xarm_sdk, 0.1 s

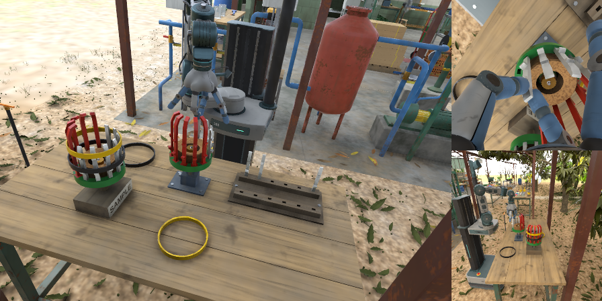R 400 -10 270, 0 0 -100, 100 3 0, 2, tips 0 -9 156, 98 0 156, 0 13 156, -109 0 151. Base. Camera 1211 314 714, -80 -21 -56, -32 94 10
arm.set_servo_cartesian([400.0, -9.7, 269.6, -179.9, -0.1, 91.7])
arm.set_gripper_position(13)
arm.move_thumb(0.0, -8.7, 156.3)
arm.move_index(97.7, 0.0, 156.1)
arm.move_middle(0.0, 12.6, 156.3)
arm.move_ring(-108.6, 0.0, 150.5)
base.move(0.0, 0.0, 0.0)

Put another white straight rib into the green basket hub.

arm.set_servo_cartesian([400.1, -9.7, 264.5, -179.9, -0.1, 91.6])
arm.set_gripper_position(0)
arm.move_thumb(0.0, 3.1, 149.3)
arm.move_index(98.4, 0.0, 155.6)
arm.move_middle(0.0, -6.1, 145.1)
arm.move_ring(-108.9, 0.0, 150.3)
